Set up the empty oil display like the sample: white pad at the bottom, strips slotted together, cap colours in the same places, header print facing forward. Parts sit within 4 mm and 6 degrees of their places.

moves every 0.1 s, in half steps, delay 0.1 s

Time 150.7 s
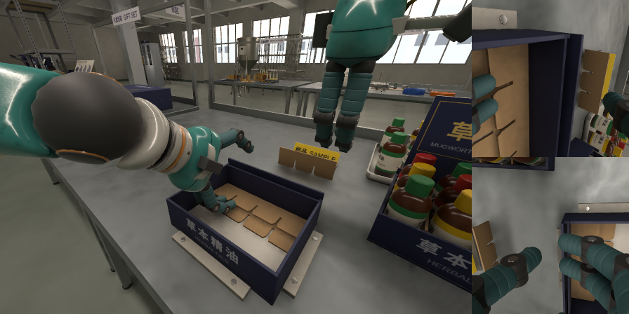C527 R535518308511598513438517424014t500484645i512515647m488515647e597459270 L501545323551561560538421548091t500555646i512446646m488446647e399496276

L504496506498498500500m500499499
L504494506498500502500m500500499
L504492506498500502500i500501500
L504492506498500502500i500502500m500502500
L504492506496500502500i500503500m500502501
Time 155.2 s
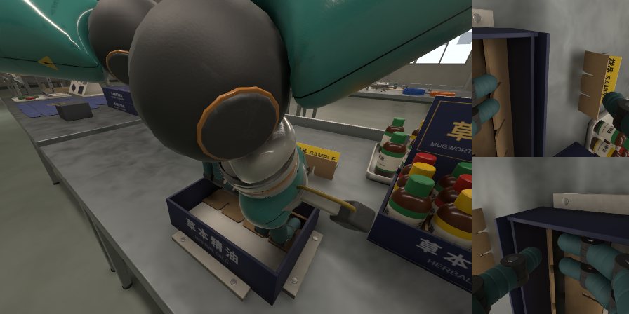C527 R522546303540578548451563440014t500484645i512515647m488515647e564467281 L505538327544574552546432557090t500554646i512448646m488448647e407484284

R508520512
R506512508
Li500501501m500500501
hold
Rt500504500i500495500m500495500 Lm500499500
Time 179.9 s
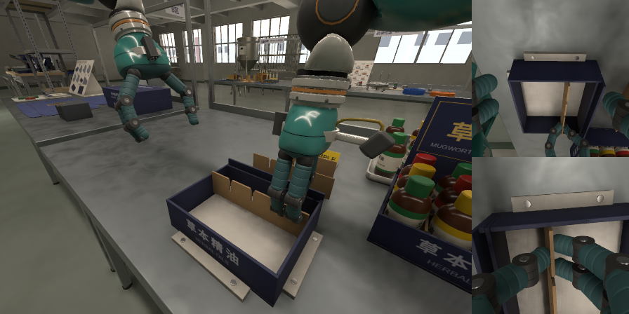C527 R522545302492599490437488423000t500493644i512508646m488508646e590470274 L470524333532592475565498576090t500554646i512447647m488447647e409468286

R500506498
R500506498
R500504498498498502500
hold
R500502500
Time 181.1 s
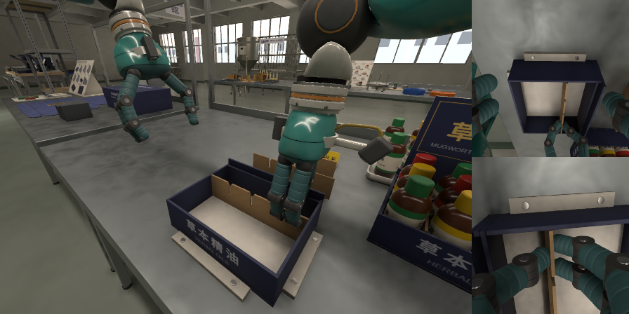C527 R521546302492599489438487423000t500493644i512508646m488508646e590471273 L470524333532592475565498576090t500554646i512447647m488447647e409468286

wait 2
Rt500509496i500492497m500492497
Rt500499500i500499500m500499500
Rt500499500i500501500m500501500
Rt500498500i500503500m500503500
Rt500497500i500504500m500504500
Rt500494500i500505500m500505500
Rt500494500
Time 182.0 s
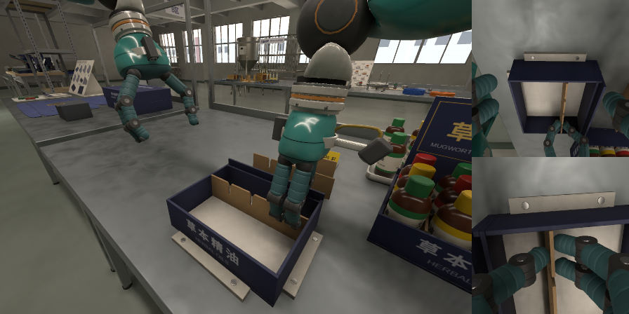C527 R521546302492599489438487423003t500490645i512510646m488511646e590471274 L470524333532592475565498576090t500554646i512447647m488447647e409468286

Ri500503500m500503500
hold
hold
hold
hold
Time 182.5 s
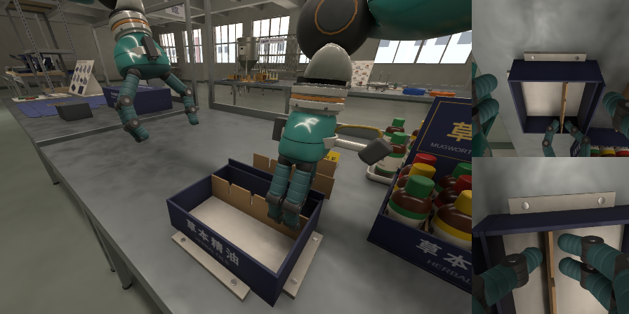C527 R521546302492599489438487423013t500485645i512515646m488515646e590471273 L470524333532592475565498576090t500554646i512447647m488447647e409468286

Rt500499501
hold
hold
hold
hold
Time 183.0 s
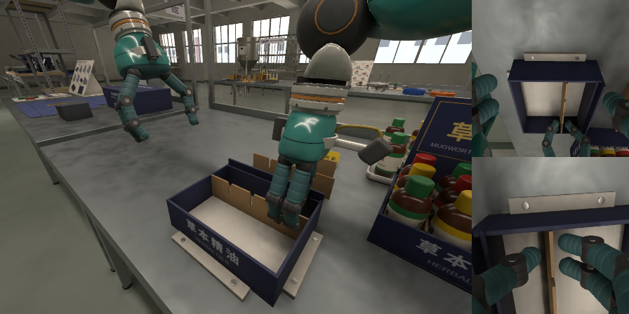C527 R521546302492599489438487423014t500483646i512515646m488515646e590471273 L470524333532592475565498576090t500554646i512447647m488447647e409468286

R500490500
R500480500
R500476502
R500476500
R500468500
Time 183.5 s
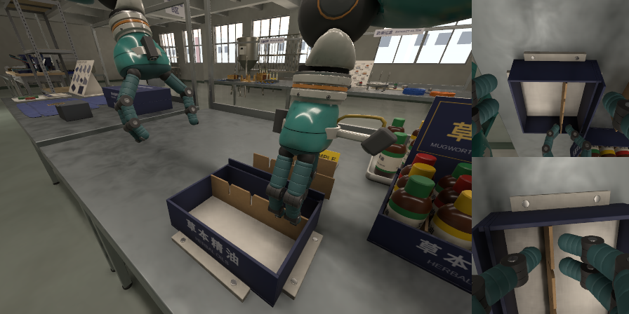C527 R521543302492599490438487423014t500483646i512515646m488515646e590470273 L470524333532592475565498576090t500554646i512447647m488447647e409468286

R504460504
R516462518
R530472536502500498500e506478498
R542486552
R548496560
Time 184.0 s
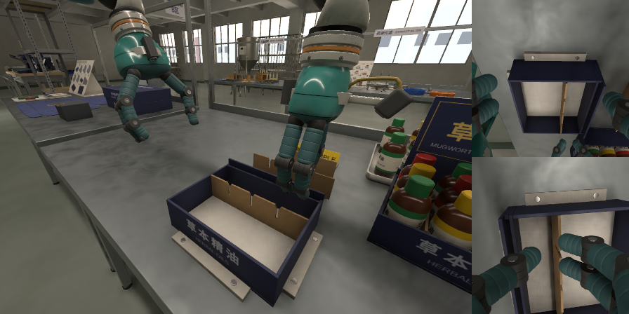C527 R525534306492599490438487423014t500483646i512515646m488515646e592465273 L470524333532592475565498576090t500554646i512447647m488447647e409468286

R552500564500502498500
R552502564502502498500
R552502564
R548504560502500498500
R536514546
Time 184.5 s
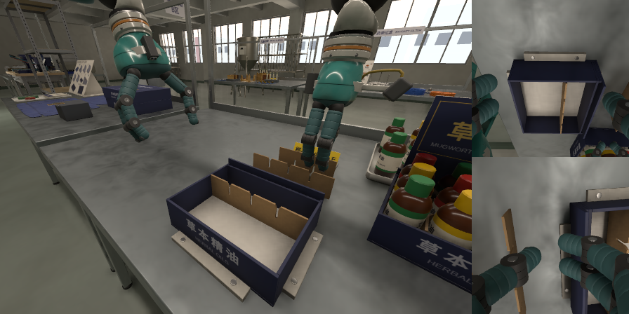C527 R538534322493599491437488423014t500483646i512515646m488515646e592466273 L470524333532592475565498576090t500554646i512447647m488447647e409467286

R524526528502500498500
R512534514
R504534504e496510502
R500522500
hold
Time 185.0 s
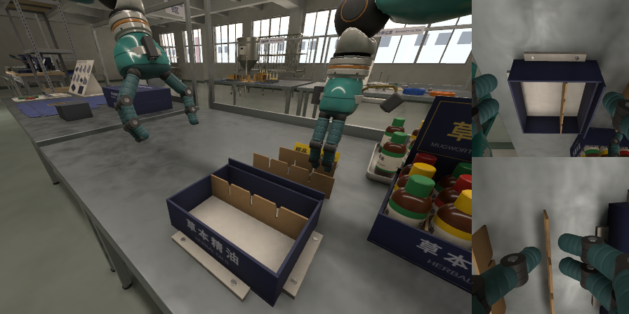C527 R544540329494599491437489423014t500483646i512515646m488515646e589469274 L470524333532592475565498576090t500554646i512447647m488447647e408468286

R498500500
hold
R500502500
R500508500
R500516500
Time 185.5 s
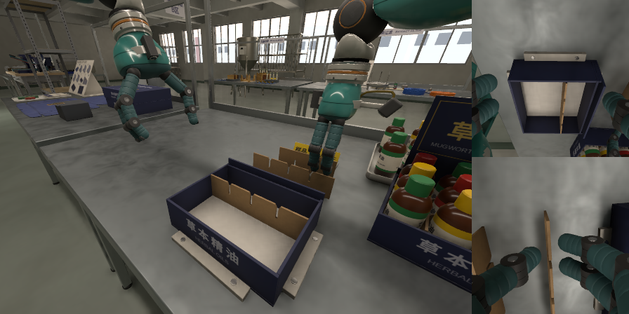C527 R544541330494599492437490423014t500483646i512515646m488515646e589469274 L470524333532592475565498576090t500554646i512447647m488447647e408467286

R500520500
R500522500
R500522500
R500518498
R500510500
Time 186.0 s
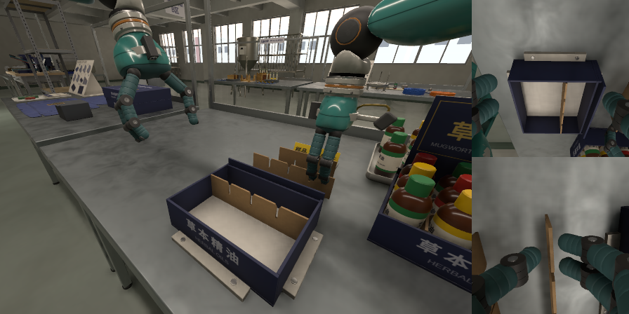C527 R544547330494599492437490423014t500483646i512515646m488515646e589472274 L470524333532592475565498576090t500554646i512447647m488447647e408467286

hold
hold
Rt500505500i500496500m500496500
Rt500506500i500495500m500495500
Rt500506500
Rt500506500i500495500m500495500
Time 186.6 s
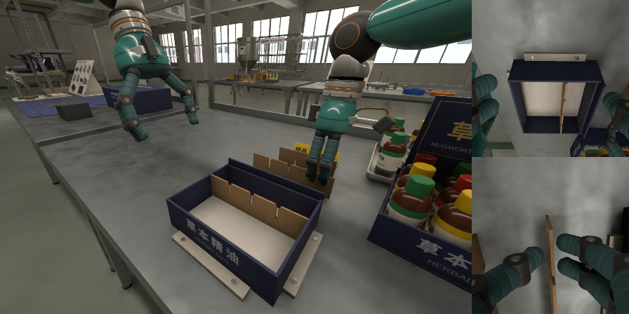C527 R544548330494599492437490423008t500487646i512512647m488512647e588473274 L470524333532592475565498576090t500554646i512447647m488447647e408467286

Rt500506500i500495500m500495500
Ri500495500m500495500
Rt500504498i500497499m500497499
Rt500512494i500492496m500492496
Rt500519488i500486492m500486492
Rt500521488i500484492m500484492
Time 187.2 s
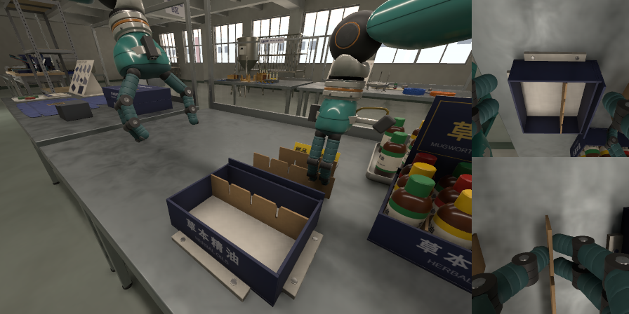C527 R544547330494599492437490423000t500492646i512508647m488508647e588473274 L470524333532592475565498576090t500554646i512447647m488447647e408467286

Rt500521488
Rt500520489
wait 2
R500482500
R500464500
R498452498
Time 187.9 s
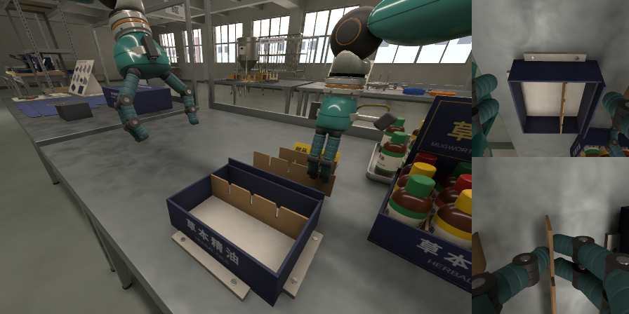C527 R544545330494599492437490423000t500493645i512508646m488508646e589473274 L470524333532592475565498576090t500554646i512447647m488447647e408467286

R496450496
R494442492502500498500
R486434486e506456496
R472444466500502498500
R456460448500506498500
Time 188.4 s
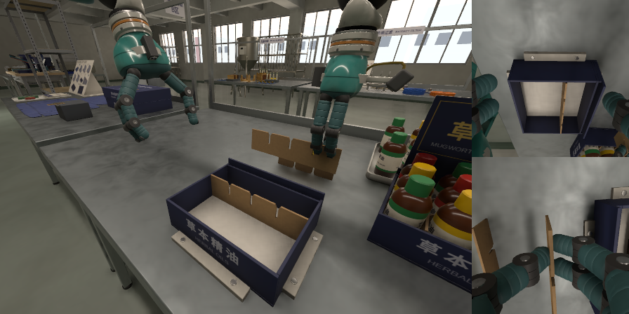C527 R542530327495600493436491423000t500493645i512507646m488508646e591464273 L470524333532592475565498576090t500554646i512447647m488447647e408467286

R446482434500508500500
R442492428500508500500
R441498426500508500500
R440498428500508502500e492488504
R448502436498508502500
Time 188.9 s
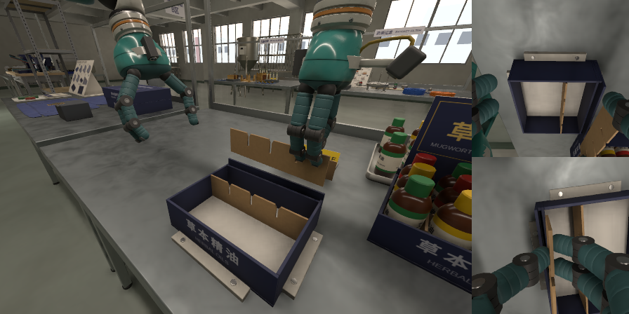C527 R527526309495600494431493428000t500493645i512508646m488508646e592460272 L470524333532592475565498576090t500554646i512447647m488447647e409468286

R456504444498508502500
R458506450498508500500
R460506452500508500500 L500500500
R464510456500508500500
R472512466500506502500
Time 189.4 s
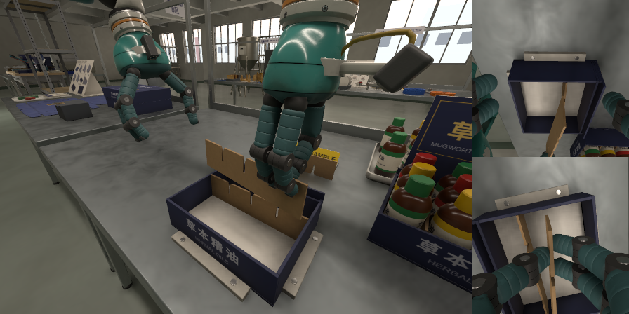C527 R515527294495600494426492433000t500493645i512508646m488508646e588459274 L470524333532592475565498576090t500554646i512447647m488447647e408467286

R484520480
R494526492
R498518498
hold
hold
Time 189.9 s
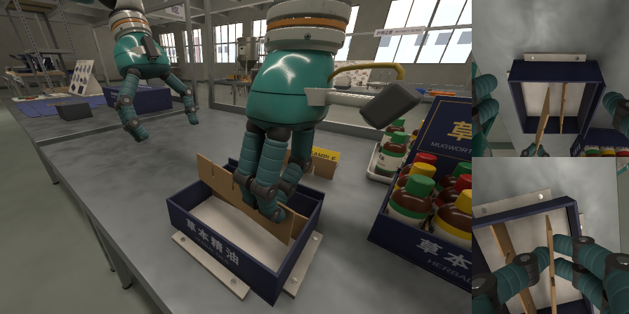C527 R512532291494600494425492435000t500493645i512507646m488508646e586461275 L470524333532592475565498576090t500554646i512447647m488447647e408467286

hold
R500510500e496498500
R500520500
R500526500500500498500
R500528498
R500528500500498500500
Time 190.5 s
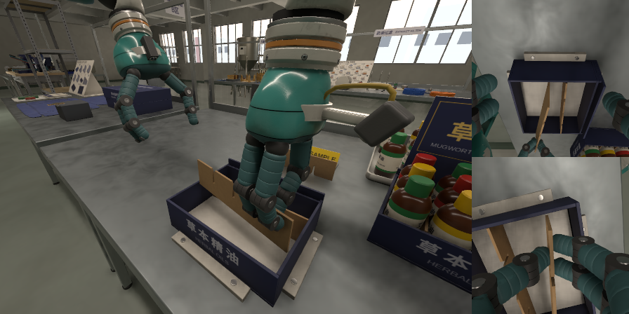C527 R512536291494600494425492435000t500493645i512508646m488508646e586463275 L470524333532592475565498576090t500554646i512447647m488447647e409468286

R502530502500496500500
R502530502500496500500
R502526500
R500518500
hold
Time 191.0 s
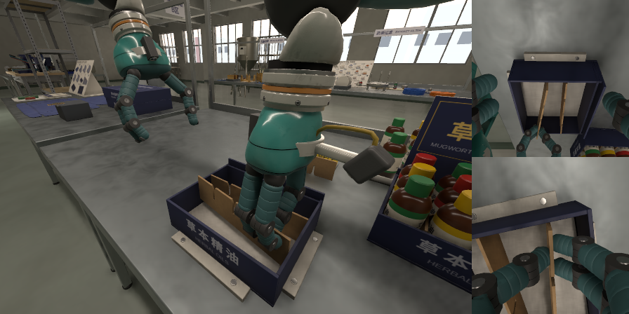C527 R512543291495600494426492433000t500493645i512507646m488508646e585467276 L470524333532592475565498576090t500554646i512447647m488447647e409468286

R500500500
R500498500500498500500
hold
R500500500
hold
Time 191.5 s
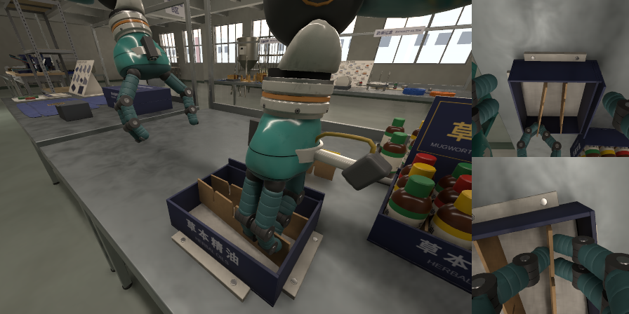C527 R512544291495600494427492432000t500493645i512508646m488508646e585468276 L470524333532592475565498576090t500554646i512447647m488447647e409468286

R502502500500498500500
R504502502500494500500
R504504504500492500500
R504504504500492500500
R502504504500492500500t500519490i500484492m500483492
R502502504500492500500
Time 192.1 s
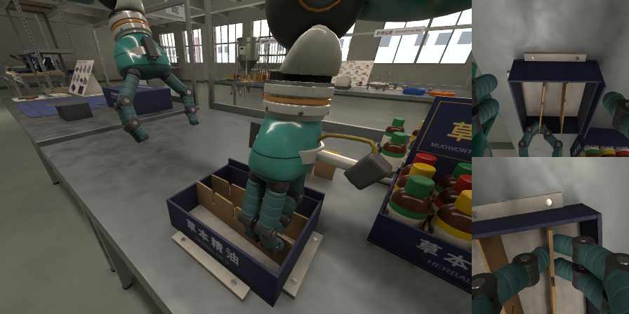C527 R513545292495600494430492429000t500493645i512508646m488508646e585468276 L470524333532592475565498576090t500554646i512447647m488447647e409468286

R504504502500492500500
R504504502500492500500
R504504504500494500500
R504504502500494500500
R502502502500496500500
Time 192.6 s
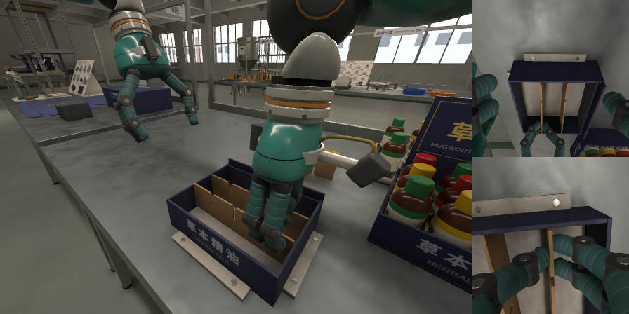C527 R514546293495600493435492424000t500493645i512507646m488507646e585469275 L470524333532592475565498576090t500554646i512447647m488447647e409468286

hold
hold
hold
R500500498500498498500
hold
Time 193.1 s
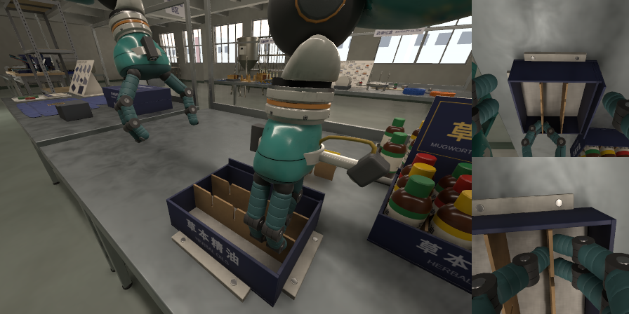C527 R514546293495600493437492423000t500493645i512507646m488507646e585469275 L470524333532592475565498576090t500554646i512447647m488447647e409468286

hold
hold
R500502500
R500504500
hold
hold
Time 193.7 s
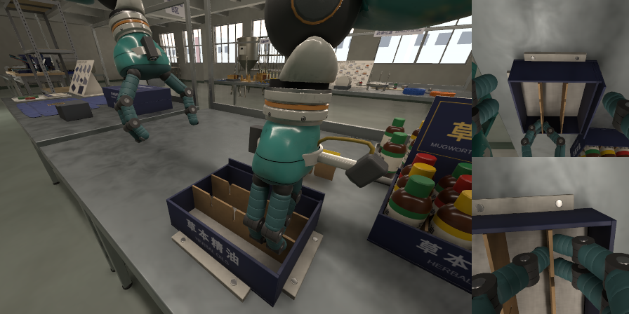C527 R514546293496600493437492422000t500493645i512507646m488507646e585469276 L470524333532592475565498576090t500554646i512447647m488447647e409468286

hold
R500502500t500516492i500487494m500487494
Rt500506497i500495498m500495498
R500502498500498500500t500499500i500501500m500501500
Rt500498500i500502500m500502500
R502502500500500500500t500497500i500503500m500503500
Rt500496500i500504500m500504500
R500500500t500493500i500506500m500506500
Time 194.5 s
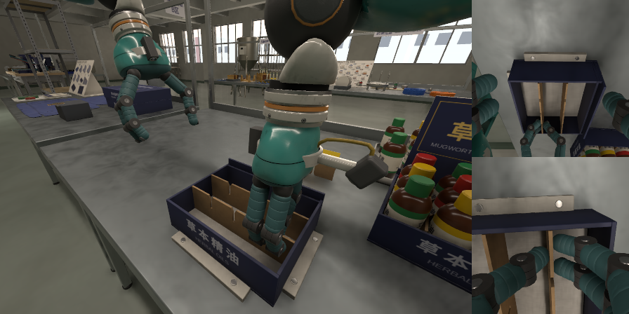C527 R514547293496600493438492422002t500490646i512510646m488509646e585469276 L470524333532592475565498576090t500554646i512447647m488447647e409468286

Rt500495500i500504500m500504500
hold
hold
hold
hold
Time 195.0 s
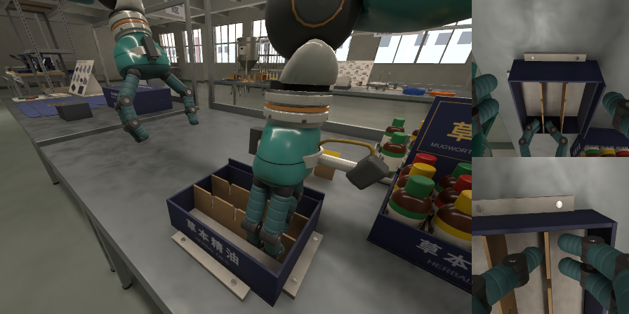C527 R514547293496600493438492422013t500484646i512515646m488514646e585469276 L470524333532592475565498576090t500554646i512447647m488447647e409468286

hold
hold
hold
R498500498t500504500i500496500m500496500
Rt500503499i500498500m500498500
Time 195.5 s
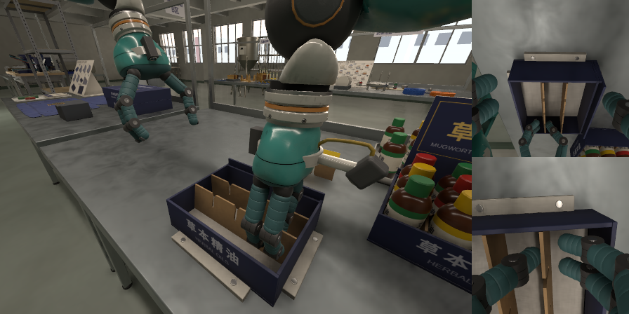C527 R514547293496600493438492422013t500484646i512515646m488514646e585469276 L470524333532592475565498576090t500554646i512447647m488447647e409468286

Rt500510496i500493498m500493498
Rt500502500i500499500m500499500
Rt500507497i500494498m500494498
Rt500509496i500493497m500493497
Rt500509496
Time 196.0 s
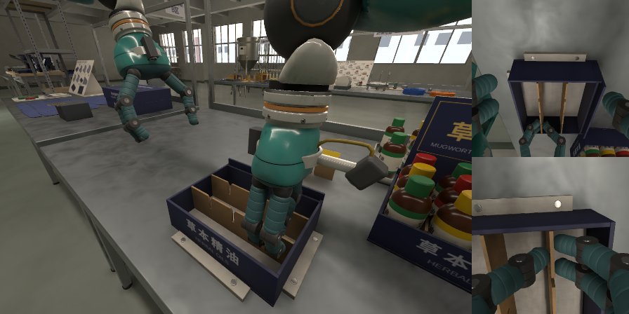C527 R514547292496600493438492422000t500492643i512509645m488509645e585469276 L470524333532592475565498576090t500554646i512447647m488447647e409468286

Rt500506498i500495498m500495498
hold
Rt500504499i500496499m500496499
hold
Rt500503499i500497499m500497499
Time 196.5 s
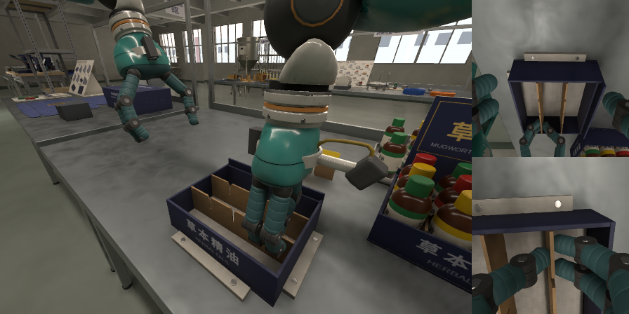C527 R514547292496600493438492422000t500492644i512509645m488509645e585469276 L470524333532592475565498576090t500554646i512447647m488447647e409468286

Rt500502499i500498499m500498499
Rt500501500i500499500m500499500
Rt500500501
Rt500499500i500500501m500500501
R502500502t500499500
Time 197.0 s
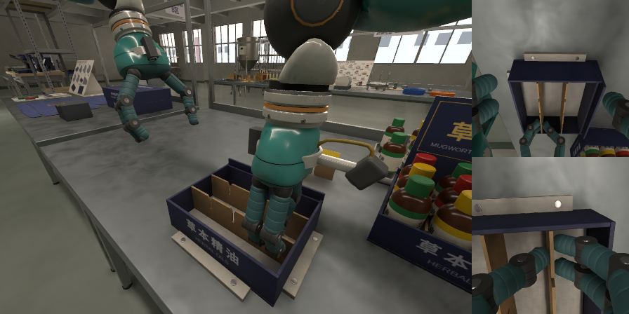C527 R514547292496600493438492422001t500491645i512509646m488509646e585469276 L470524333532592475565498576090t500554646i512447647m488447647e409468286

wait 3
Rt500500501
hold
hold
Rt500499500i500501500m500501500
hold
hold
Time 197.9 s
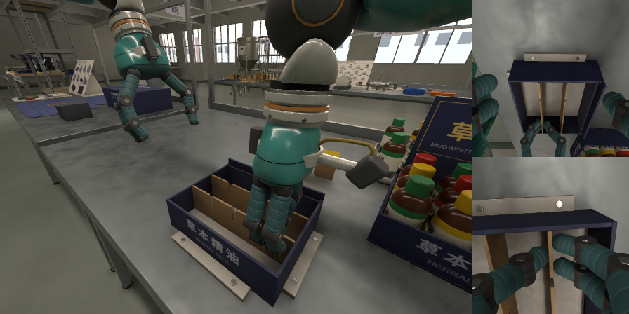C527 R514547293496600493438492422002t500490645i512510647m488509647e585469276 L470524333532592475565498576090t500554646i512447647m488447647e409468286

Rt500499500
hold
hold
hold
hold
Rt500498500i500502500m500502500
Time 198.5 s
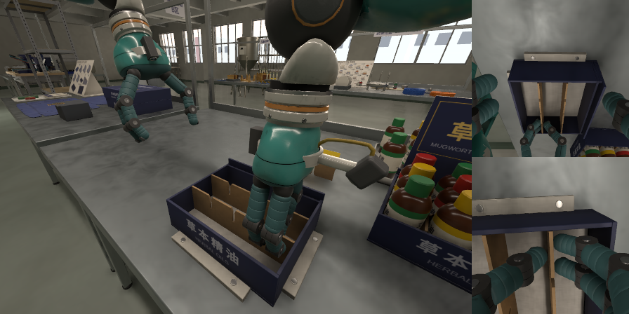C527 R514547293496600493438492422005t500489645i512510647m488510647e585469276 L470524333532592475565498576090t500554646i512447647m488447647e409468286

Rt500495500i500505500m500505500
hold
Ri500503500
hold
hold
R500492500
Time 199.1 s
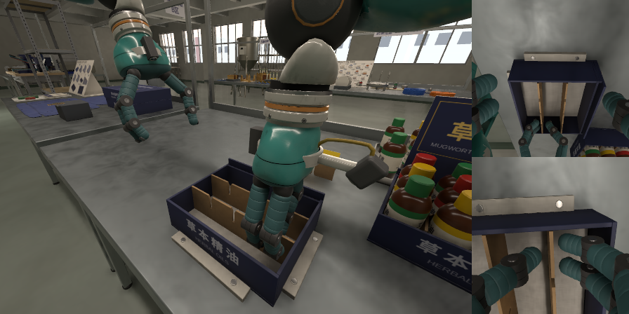C527 R514547293496600493438492422014t500484645i512515647m488515647e585469276 L470524333532592475565498576090t500554646i512447647m488447647e409468286

R500484500
R500480500
R500478500
R500472500
R500468502
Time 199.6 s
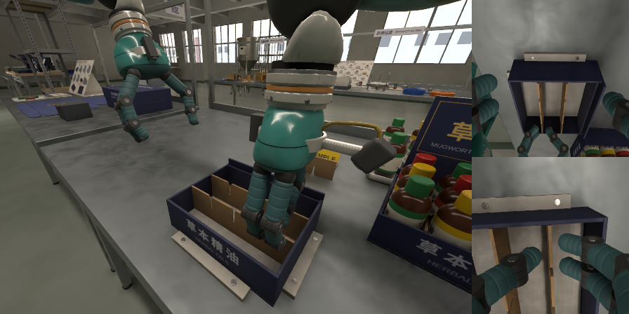C527 R514542293496600493438492422014t500484645i512515647m488515647e585467276 L470524333532592475565498576090t500554646i512447647m488447647e409468286

R506462510e504472498
R512460524502500500500
R526474548504500500500
R538492570504500500500
R545500584504500500500
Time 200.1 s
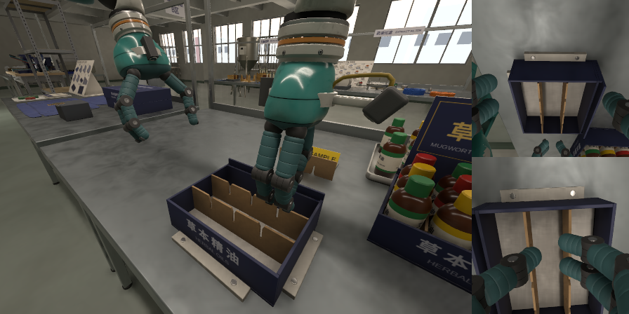C527 R518534300496600495438494422014t500484645i512515647m488515647e587462275 L470524333532592475565498576090t500554646i512447647m488447647e409468286

R545502588504500500500
R545502590506500500500
R547502588506500500500e494504502
R547500588506500500500e488502504
R545500590506500500500e482506508
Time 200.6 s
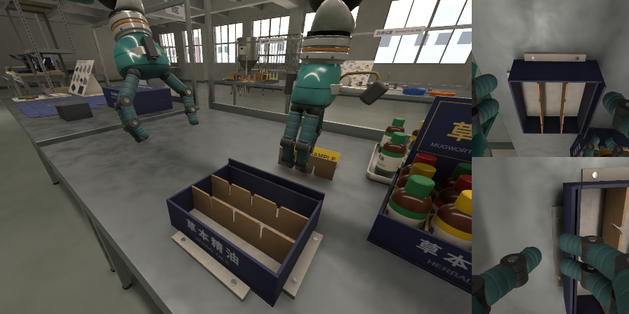C527 R531534323495600499438496422014t500484645i512515647m488515647e588464275 L470524333532592475565498576090t500554646i512447647m488447647e409468286

R545502588506500500500e476512510
R545502586506500500500e468514512
R539500576506500500500 L500496500500500500500
R530508560
R520518544504500500500
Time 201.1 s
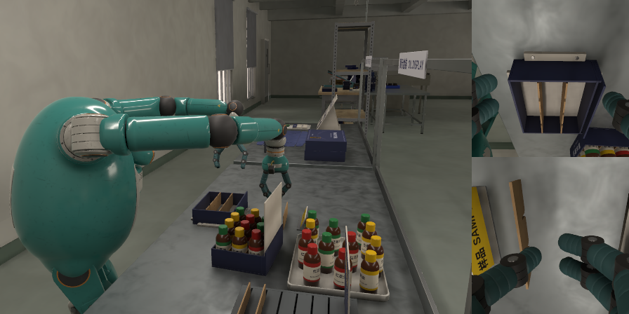C513 R536606572500600506402499522014t500484645i512515647m488515647e491538509 L493595632491592461597498474090t500554646i512447647m488447647e425539667

R534526503
R525530503
R521528503
R514518503
hold
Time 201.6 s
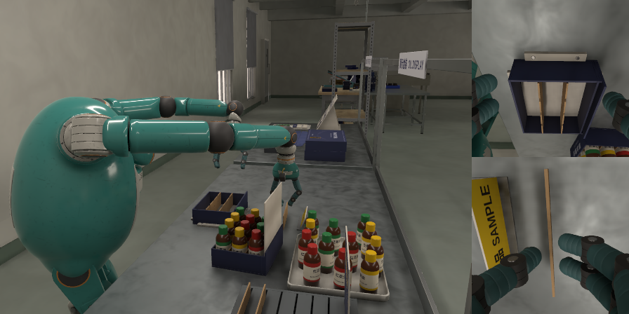C513 R544612573501600507402499522014t500484645i512515647m488515647e489544518 L493595632491592461597498474090t500554646i512447647m488447647e425539667

hold
hold
R500508500
R500516500
R499520502
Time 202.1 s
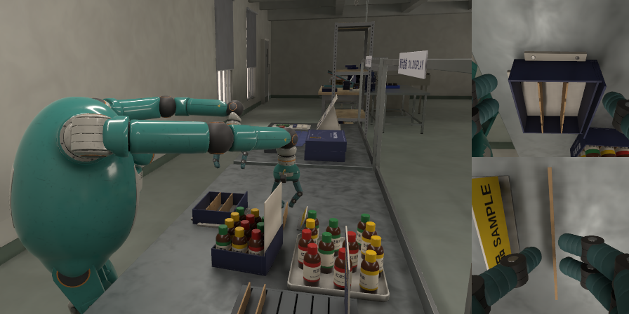C513 R544614573501600507402500522014t500484645i512515647m488515647e488545520 L493595632491592461597498474090t500554646i512447647m488447647e425539667

R499520502
R497520501
R498518499
R500510500
hold
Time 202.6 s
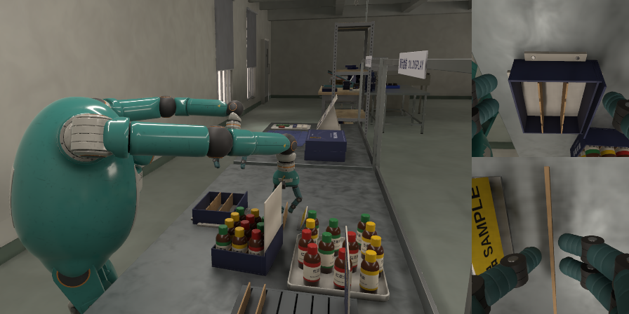C513 R544619573501600507402500522014t500484645i512515647m488515647e488548521 L493595632491592461597498474090t500554646i512447647m488447647e425539667

hold
Rt500504500i500496500m500496500
Rt500505500i500495500m500495500
Rt500505500i500495500m500495500
Rt500505500i500495500m500495500
Rt500505500i500495500m500495500
